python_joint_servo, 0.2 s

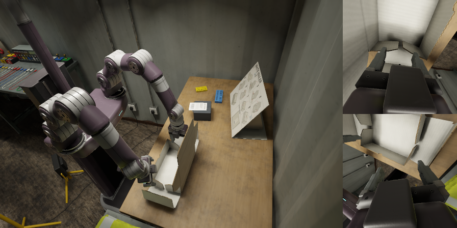R joints 11 37 15 104 39 41 -67, 419 -167 159, -8 44 -90, 36 -82 -43, 94. L joints -14 45 22 87 0 26 -78, 469 84 87, 0 0 -100, -100 4 0, 71. Torso joints 775. Base. Camera 754 -542 928, -33 66 -67, 93 33 -13
right.servo_j([0.197, 0.650, 0.268, 1.808, 0.680, 0.715, -1.175])
right.gripper.move(0.094)
left.servo_j([-0.250, 0.793, 0.377, 1.523, -0.001, 0.447, -1.357])
left.gripper.move(0.071)
torso.move(0.775)
base.move(0.000, 0.000, 0.000)

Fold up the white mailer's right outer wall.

right.servo_j([0.276, 0.705, 0.243, 1.740, 0.698, 0.791, -1.102])
left.servo_j([-0.250, 0.818, 0.374, 1.502, 0.003, 0.455, -1.360])
left.gripper.move(0.072)
